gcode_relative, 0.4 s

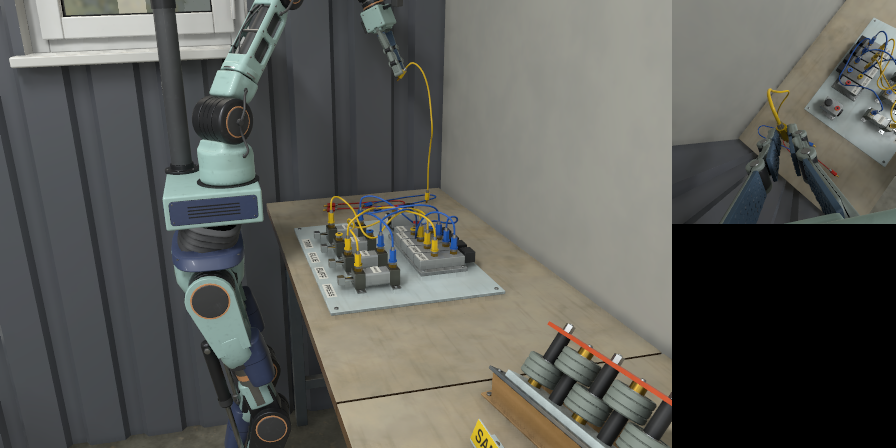R 556 308 1279, 32 -23 -92, -62 -78 -2, 13. Base. Camera -7 -1468 1454, 19 92 -33, 98 -21 -3

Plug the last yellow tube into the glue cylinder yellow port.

G91 G1 X-32.0 Y-47.7 Z-65.2 A0.0 B-1.6 C-32.3 S0.0
